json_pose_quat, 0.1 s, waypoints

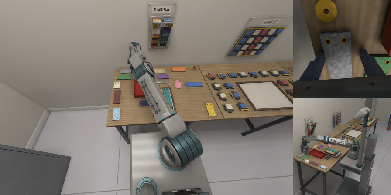R 762 213 15, -1 21 -98, -100 -4 0, 66. Base. Head -5 56. Camera -5 144 696, 56 -5 -83, -9 -100 0
{"arm": {"position": [0.762, 0.213, 0.015], "rotation": [0.071, -0.718, 0.689, 0.075], "gripper": 0.066}, "base": [0.000, 0.000, 0.000], "head": [-0.086, 0.978]}

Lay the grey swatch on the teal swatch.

{"arm": {"position": [0.762, 0.213, 0.016], "rotation": [0.072, -0.715, 0.692, 0.073], "gripper": 0.037}, "base": [0.001, 0.000, 0.000], "head": [-0.090, 0.977]}
